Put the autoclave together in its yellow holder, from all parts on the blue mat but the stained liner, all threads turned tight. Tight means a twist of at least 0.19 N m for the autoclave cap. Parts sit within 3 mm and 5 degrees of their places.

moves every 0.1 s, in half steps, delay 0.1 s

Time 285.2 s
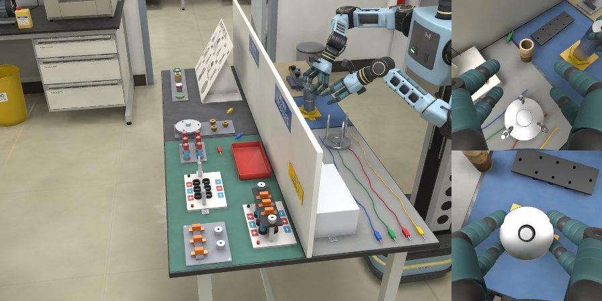C532 R590714714455586476454500589042t519471631i519529631m481531630r481469630e642664799 L599693655435564540552500586059t519538631i519462631m481462631r481538631e689689588

R504498498t500510498i501483496m501479494r501521494
Rt500503500i500494499m500493499r500507499
Rt500499500i500501500m500501500r500499500
Rt500497500i500503500m500503500r500497500
Rt500495500i500504500m500504500r500495500
Rt499491500i500507500m500506500r500492500
R502498500t499493500i500507499m500507500r500495500
Rm500504500
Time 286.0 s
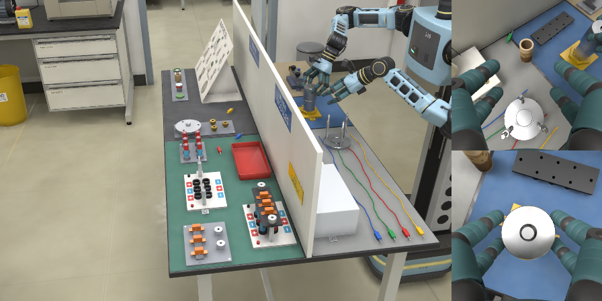C532 R590714713455586476453500588053t519466631i519535631m481536631r481464630e642664798 L599693655435564540552500586059t519538631i519462631m481462631r481538631e689689588

Rt500499500i500502500m500500501
Ri500499500
R500500502m500498500
Rm500499500r500500501
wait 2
R500498500505500492500t500503500i500496500m500496500r500504500
R500496500509500483500t500507500i500489500m500489499r500512499
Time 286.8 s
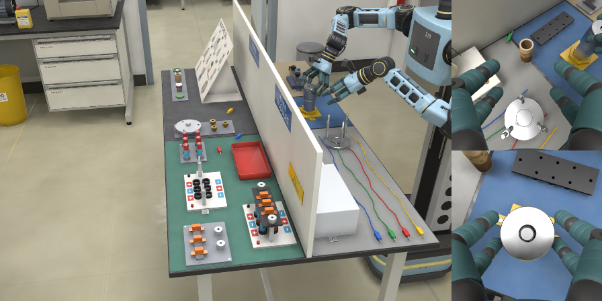C532 R590714713455586476453500589060t519462631i519538631m481538631r481461631e642664798 L599693655435564540552500586059t519538631i519462631m481462631r481538631e689689589

R498496498514500473500t500503500i500496500m500496500r500504500
R498496498519500465500t500499500i500501500m500501500r500499500
R498496498521500461500t500497500
R498494498521500461500t500498500m500503500r500497500
R498496498521500461500r500499500
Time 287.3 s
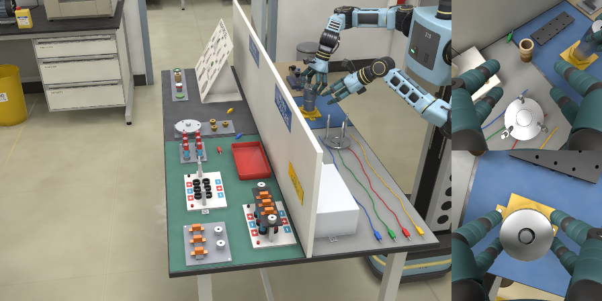C532 R590714713476596487453500588055t519464631i519535631m481535631r481465631e635661788 L599693655435564540552500586059t519538631i519462631m481462631r481538631e689689589

R498494500519500463500m500501500
R500496500516500471500
R502496500512500479500
R502498500507500488500
hold
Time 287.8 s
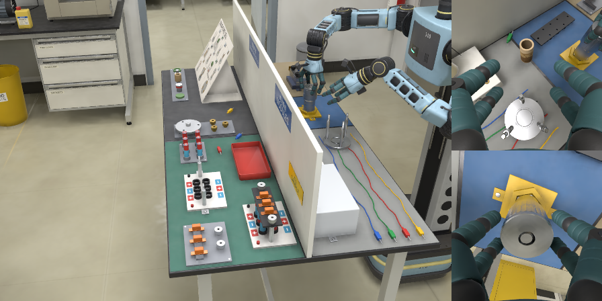C532 R590714713498600499453500588056t519464631i519536631m481536631r481464631e631660779 L599693655435564540552500586059t519538631i519462631m481462631r481538631e689689588

hold
hold
R502498500500456500500t500501500i500499500m500499500r500501500
R502498500500412500500t500504500i500494500m500493500r500507500
R502500500500382500500t500501500i500499500m500499500r500501500
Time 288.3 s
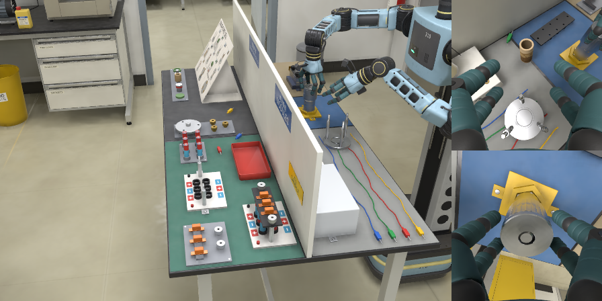C532 R590714713500600500448500585056t519464631i519536631m481536631r481464631e631660778 L599693655435564540552500586059t519538631i519462631m481462631r481538631e689689588

R502500502500374500500t500504500i500494500m500494500r500506500
R502500502500370500500t500499500i500502500m500502500r500498500
R502498502500370500500
R502498502500370498500
R502498500500370498500
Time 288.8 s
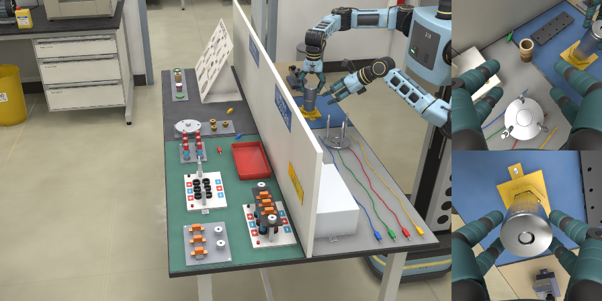C532 R590714713500600500400500508051t519466631i519533631m481533631r481467631e631659778 L599693655435564540552500586059t519538631i519462631m481462631r481538631e689689588

R502500500500370498500
R502500500500378500500t500506500i500494500m500494500r500506500
R502500502500414500500t500501500i500498500m500498500r500502500
R502500502t500505499i500492499m500492499r500508499
R502502502500486500500t500508498i500487497m500487497r500514497
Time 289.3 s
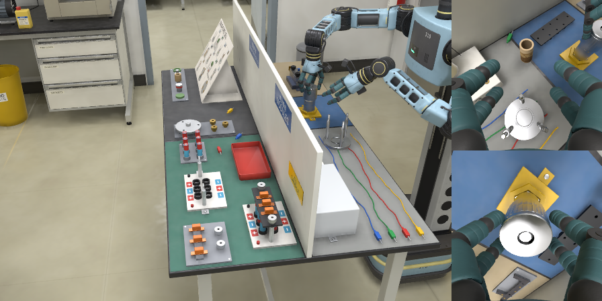C532 R590714713500600501432501426048t519468631i519532631m481532631r481468631e631659778 L599693655435564540552500586059t519538631i519462631m481462631r481538631e689689588

R502502500500504500500t500511498i500484497m500484496r500517496
R502502500500546500500
R502500500500590500500
R502500500500622500500m500487497
R502500500500634502500
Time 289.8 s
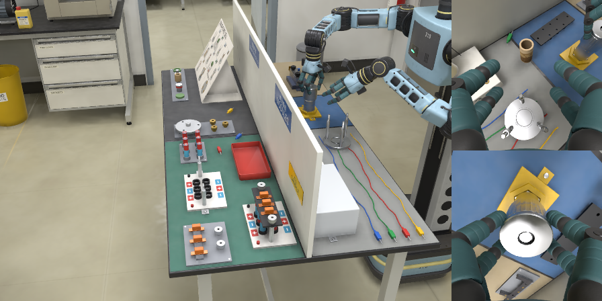C532 R590714713500600501421501439043t519470630i519529630m481529630r481471631e631659778 L599693655435564540552500586059t519538631i519462631m481462631r481538631e689689588

R502500500500636502500
R502500500500636502500e500498500
R502500500500636500500
R502500500500636500500
R502500500500636500500
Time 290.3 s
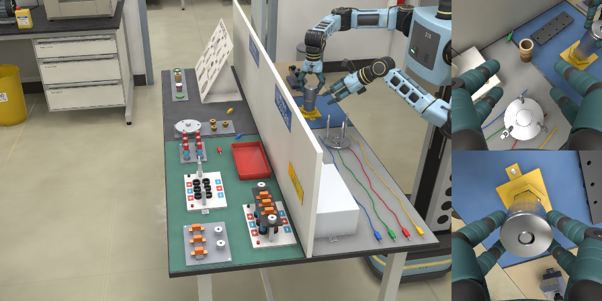C532 R590714713501600500411500545043t519470630i519529630m481529630r481471631e631660778 L599693655435564540552500586059t519538631i519462631m481462631r481538631e689689589

R502500500500636502500
R502500500500636502500
R502500500502638500500
R500500500500638500500
R500500500500636500500
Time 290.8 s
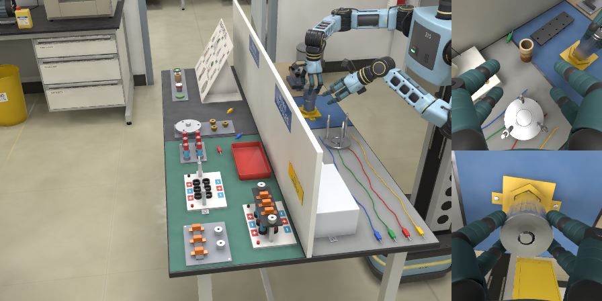C532 R590714713500600500494500600043t519470630i519529631m481529630r481471631e631661778 L599693655435564540552500586059t519538631i519462631m481462631r481538631e689689589

R500500500500636500500
R502502500502636500500
R502502500502636500500
R502500500502636500500
R500500500500636500500
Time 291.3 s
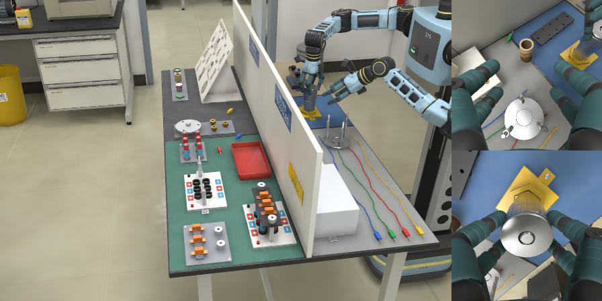C532 R590714713500600500576500564043t519471630i519529631m481529630r481471630e631662778 L599693655435564540552500586059t519538631i519462631m481462631r481538631e689689589

R500500502500638500500
R502500502500638502500
R502502502500636500500e500500500
R502502500500636500500
R502500502500636500500
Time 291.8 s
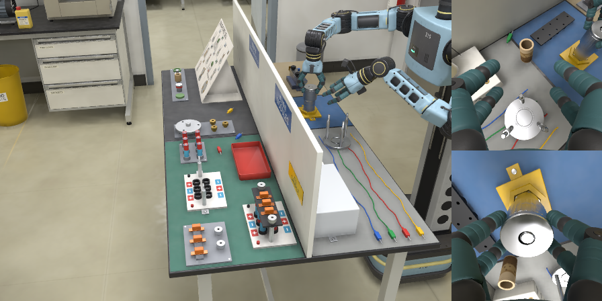C532 R590714713500600500594500467043t519471630i519530631m481529630r481471630e631663778 L599693655435564540552500586059t519538631i519462631m481462631r481538631e689689589

R502500500500636500500
R502500500500636500500
R502500500500636500500
R502500500500630500500
R502500500500596500500
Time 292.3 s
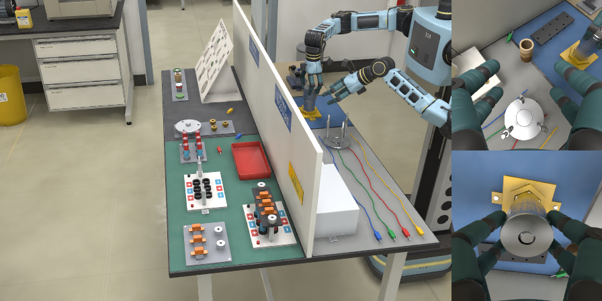C532 R590714713500600500519500402043t519471630i519530631m481529630r481471630e631664777 L599693655435564540552500586059t519538631i519462631m481462631r481538631e689689589

R502500500500556500500
R502500500500524500500t500508499i500485496m500486497
hold
hold
hold
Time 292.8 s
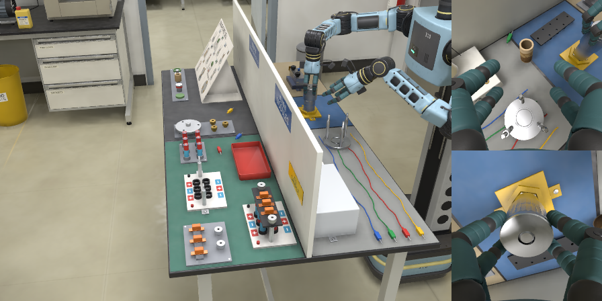C532 R590714713501600500475500403043t519470630i519529630m481529630r481471630e631664777 L599693655435564540552500586059t519538631i519462631m481462631r481538631e689689589

Rt500506499i500489498m500490498r500510498
R502498500t500502500i500496500m500497500r500504500
Rt500499500i500501500m500501500r500499500
R502496500500494500500t500497500i500503500m500503500r500497500
R502498502500458500500t500497500i500504500m500504500r500497500
R502498502500416500500m500503500
R502498502500386500500
R502498500500376500500r500499500
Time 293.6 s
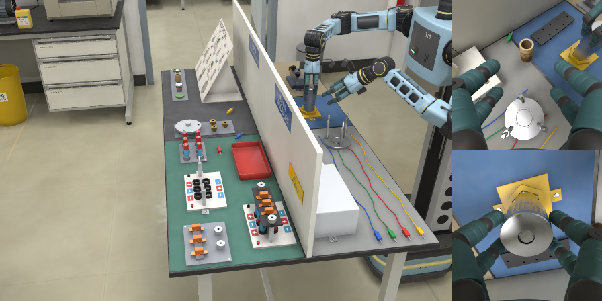C532 R590714713501600500497500400050t519467631i519533631m481532631r481467631e631664777 L599693655435564540552500586059t519538631i519462631m481462631r481538631e689689588

R502498500500374500500t500499500m500501500r500499500
R502498500500372500500i500501500
R502498502500372500500m500501500r500499500
R504500502498372500500m500501500r500499500
R504500502498372500500
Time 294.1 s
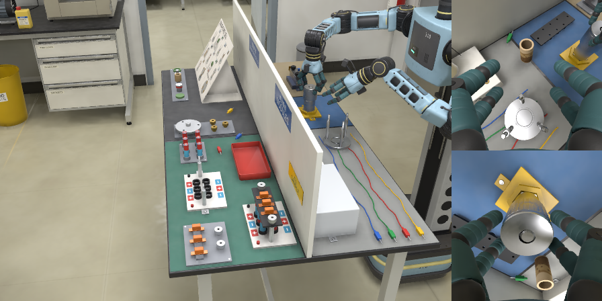C532 R590714713500600501580500440052t519466631i519534631m481533631r481467631e631663777 L599693655435564540552500586059t519538631i519462631m481462631r481538631e689689588

R502500500500372500500
R502498500500372500500
R502498500500372500500
R502498500500372500500
R502498502500372500500
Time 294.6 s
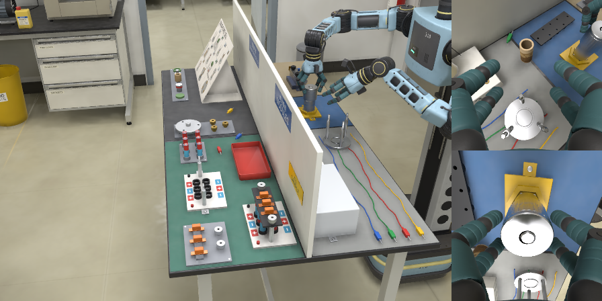C532 R590714713500600500595499532052t519466631i519534631m481534631r481466631e631662778 L599693655435564540552500586059t519538631i519462631m481462631r481538631e689689588

R502498502500372500500
R502500502500372500500
R502500502498372500500
R502500500498372500500
R502498500500372500500
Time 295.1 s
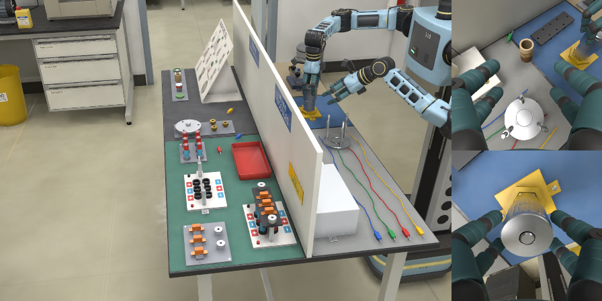C532 R590714713500600501526499596052t519466631i519534631m481534631r481466631e631661778 L599693655435564540552500586059t519538631i519462631m481462631r481538631e689689588

R502498500500372500500
R502498502500372500500
R502498502500372500500
R502500502500372500500
R502500500500372500500
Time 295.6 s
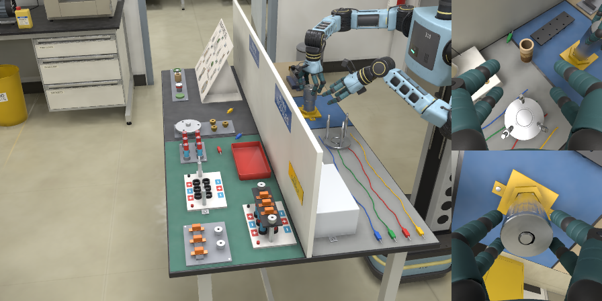C532 R590714713500600501435500576052t519466631i519534631m481534631r481466631e631660778 L599693655435564540552500586059t519538631i519462631m481462631r481538631e689689588

R502500500500372498500
R504498500500372498500
R504498502500372498500
R502498502498372500500
R502500502498372500500
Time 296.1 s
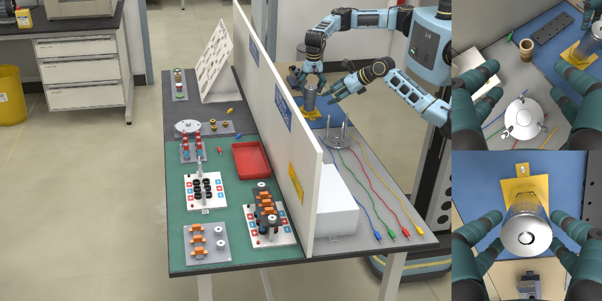C532 R590714713500600501401500489052t519466631i519534631m481534631r481466631e631660778 L599693655435564540552500586059t519538631i519462631m481462631r481538631e689689588

R502500502500380500500t499506500i500494500m500494500r500506500
R502500500500416500500t499501500i500498500m500498500r500502500
R502500500500456500500t500505499i500492499m500492499r500508499
R502502500t500500501i500499500m500500501r500501500
R502502502500506500500t500505499i500493499m500494499r500507499
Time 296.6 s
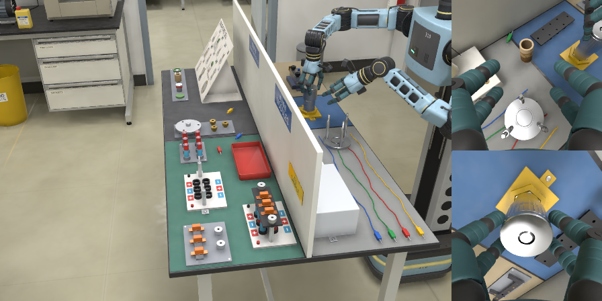C532 R590714713500600500435500424047t518468631i519531631m481531631r481468631e631659778 L599693655435564540552500586059t519538631i519462631m481462631r481538631e689689588

R502502502500546500500t500508499i500488498m500488498r500513498
R502502500500590500500t500512497i500483496m500483496r500517496
R502500500500622500500t500510498e498498496
R502500500500634500500
R502500500500636500500
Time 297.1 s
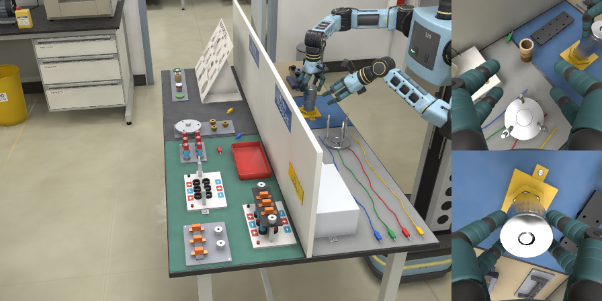C532 R590714713500600500410500457042t519471630i519529630m481529631r481471631e631660778 L599693655435564540552500586059t519538631i519462631m481462631r481538631e689689589

R502500500500636500500
R502500500500636500500
R502500500500636502500
R502500500500636502500
R502500500500636500500
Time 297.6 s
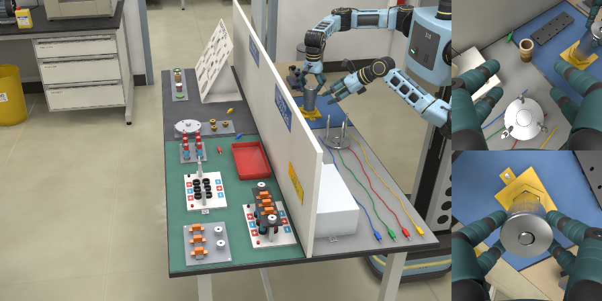C532 R590715713500600500417500556042t519471630i519529630m481529631r481471631e631660778 L599693655435564540552500586059t519538631i519462631m481462631r481538631e689689589

R502500500500636500500
R502500500500638500500
R502500500502638500500
R502500500500636500500
R502500500500636500500
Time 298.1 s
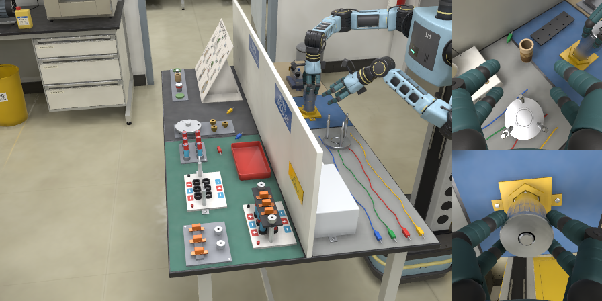C532 R590715713500600500506500600042t519471630i519529630m481529631r481471631e631661778 L599693655435564540552500586059t519538631i519462631m481462631r481538631e689689589

R502500500500636502500
R502500500502636500500
R502500500502636500500
R500500500500636500500
R502500500500636500500e500502498
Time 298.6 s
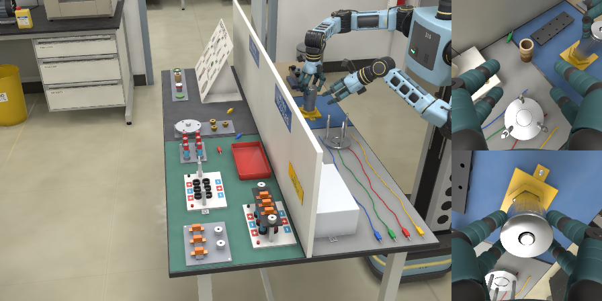C532 R590715713500600500589500546042t519471630i519529630m481529631r481471631e631662778 L599693655435564540552500586059t519538631i519462631m481462631r481538631e689689589

R502500500500638500500
R502500500500638500500
R502500500500636500500
R502500500500636500500
R502500500502636500500
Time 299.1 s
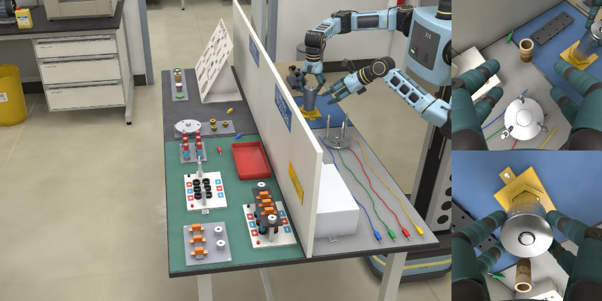C532 R590715713500600500585500447042t519471630i519529630m481529631r481471631e631663778 L599693655435564540552500586059t519538631i519462631m481462631r481538631e689689589

R502500500500636500500
R502500500500636500500
R502500500500630500500
R502500500500596500500
R502500500500556500500
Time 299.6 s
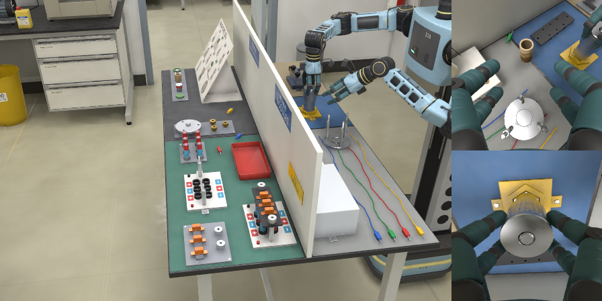C532 R590715713500600500490500401042t519471630i519529630m481529631r481471631e631665777 L599693655435564540552500586059t519538631i519462631m481462631r481538631e689689588

R502500500500524500500
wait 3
Rt500507499i500489498m500488498r500512498
R502498500t500502499i500496499m500496499r500504499
R502496500t500499500i500501500m500501500r500499500
R502496500500494500500t500497500i500503500m500503500r500497500
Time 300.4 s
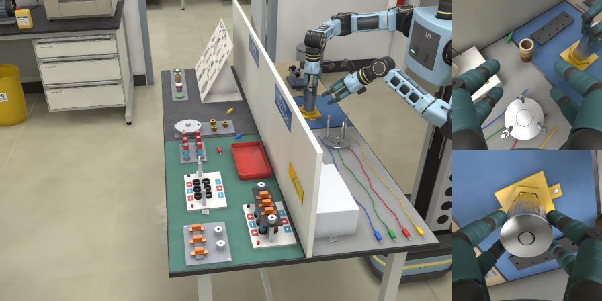C532 R590715713500600500473500404044t519470630i519530630m481529631r481470631e631666777 L599693655435564540552500586059t519538631i519462631m481462631r481538631e689689588

R502496502500458500500t500497500i500504500m500504500r500497500
R502496502500416500500i500503500
R502498502500386500500
R502500500500374500500t500499500r500499500
R502500500500372500500m500501500
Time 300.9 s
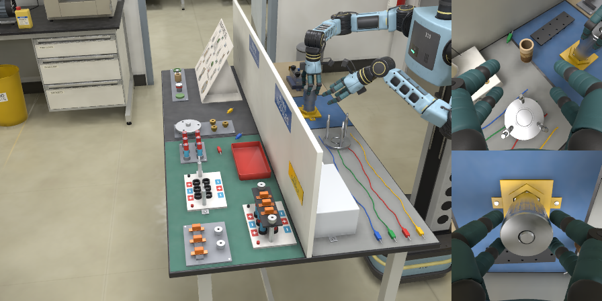C532 R590714713500600500523500403051t519467630i519533630m481533631r481467631e631665777 L599693655435564540552500586059t519538631i519462631m481462631r481538631e689689588

R502498500500372500500
R502498502500372500500t500499501i500501501
R502498502500372500500
R502500502500372500500
R502498500500372500500
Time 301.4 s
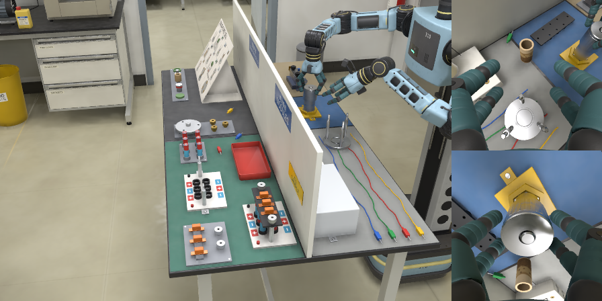C532 R590714713500600500593500464053t519465631i519534631m481534631r481466631e631663777 L599693655435564540552500586059t519538631i519462631m481462631r481538631e689689588

R502498500500372500500
R502500500500372500500
R504500502500372500500
R504500502500372500500
R502498502500372500500
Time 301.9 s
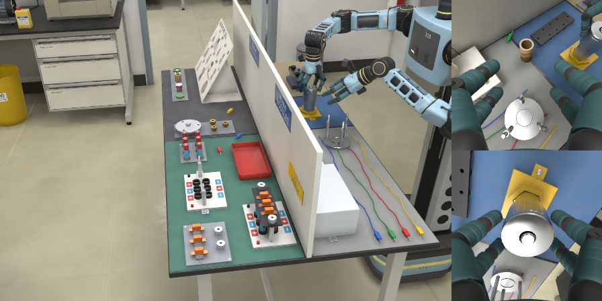C532 R590715713500600501582500557053t519465631i519534631m481534631r481466631e631662777 L599693655435564540552500586059t519538631i519462631m481462631r481538631e689689588

R502498500500372500500
R502498500500372498500
R502498500500372498500
R502500502498372500500
R502500502498370500500
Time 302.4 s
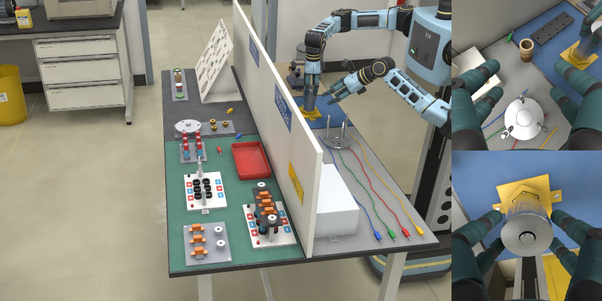C532 R590714713500600501498499600053t519465631i519534631m481534631r481466631e631661777 L599693655435564540552500586059t519538631i519462631m481462631r481538631e689689588

R502500502498370500500
R502498502500372500500
R502498500500372500500
R502498500500372500500
R502498500500372500500
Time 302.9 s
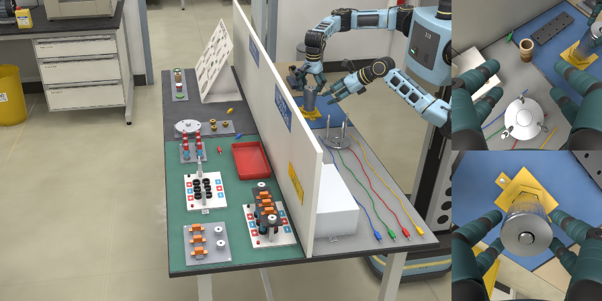C532 R590715713500600500416500554053t519465631i519534631m481534631r481466631e631661778 L599693655435564540552500586059t519538631i519462631m481462631r481538631e689689588

R502498502500372500500
R502500502500372500500
R502500502500372498500
R502500500500372498500
R502498500500378500500t499506500i500494500m500494501r500506501
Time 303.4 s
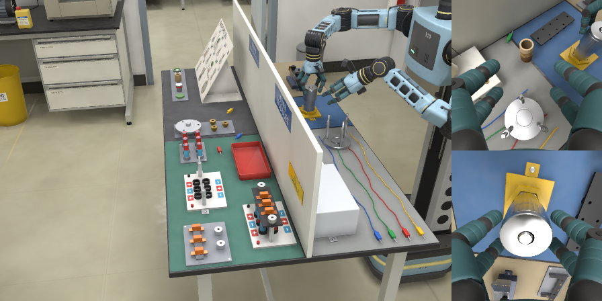C532 R590715713500600500408500461053t519465631i519534631m481534631r481466631e631660778 L599693655435564540552500586059t519538631i519462631m481462631r481538631e689689588

R502500500500414500500t499502499i500498499m500498500r500502500
Rt500505499i500492498m500492499r500508499
R502502502t500508498i500487497m500487497r500514497
R502502500500506500500t500511498i500483496m500484496r500518496
R502502500500546500500e498496496
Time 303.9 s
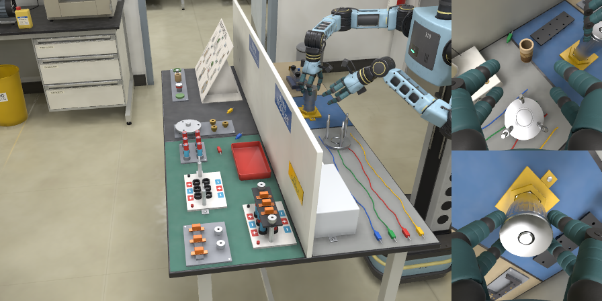C532 R590715713500600500436501423044t519470630i519530630m481529630r481470631e631660778 L599693655435564540552500586059t519538631i519462631m481462631r481538631e689689588

R502500500500590500500i500485497m500486497
R502500500500620502500
R502500500500632502500
R502500500500636502500
R502502500500638500500
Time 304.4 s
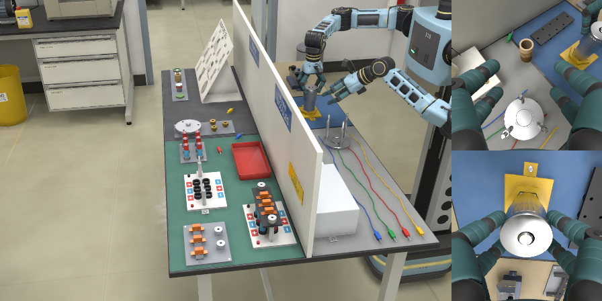C532 R590715713500600500400500496043t519470630i519529630m481529630r481470631e631660778 L599693655435564540552500586059t519538631i519462631m481462631r481538631e689689589

R502502500500636500500
R502500500500636502500
R502500500500636502500
R502500500500636502500
R502502500500636500500
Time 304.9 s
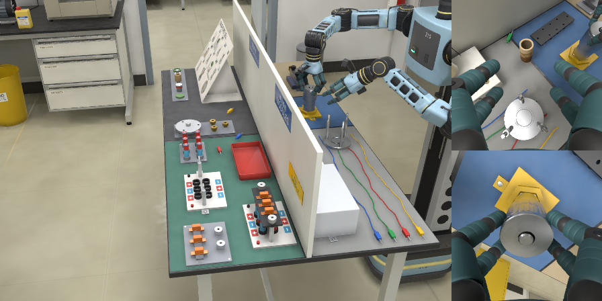C532 R590715713500600500438500578043t519470630i519529631m481529630r481470631e631660778 L599693655435564540552500586059t519538631i519462631m481462631r481538631e689689589

R502502500500636500500
R500500500500638500500
R500500500500638500500
R500502500502636500500
R502502500502636500500
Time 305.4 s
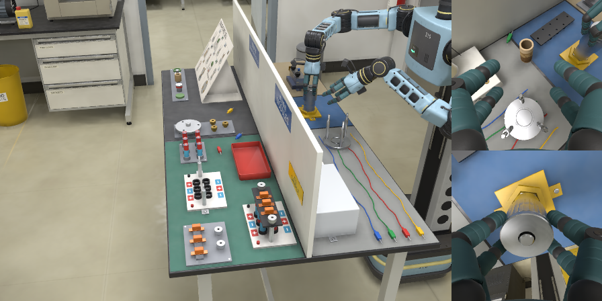C532 R590715713501600500536500593043t519471630i519530631m481529631r481471631e631662778 L599693655435564540552500586059t519538631i519462631m481462631r481538631e689689589

R502502500502636500500
R502500500500636502500e500500500
R502500502500636502500
R502500502500636500500
R500502500500638500500
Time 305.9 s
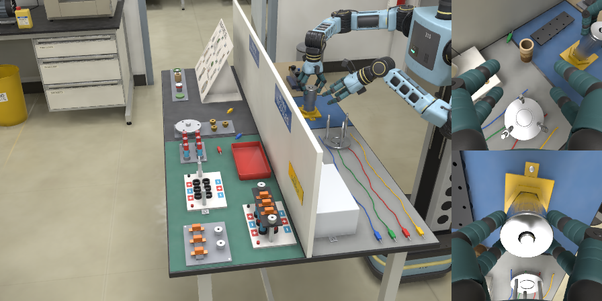C532 R590715713500600500599500517043t519471630i519530631m481529631r481471631e631662778 L599693655435564540552500586059t519538631i519462631m481462631r481538631e689689589

R502502500500638500500
R502502502500636500500
R502500502500636500500
R502500500500636500500
R502500500500636500500
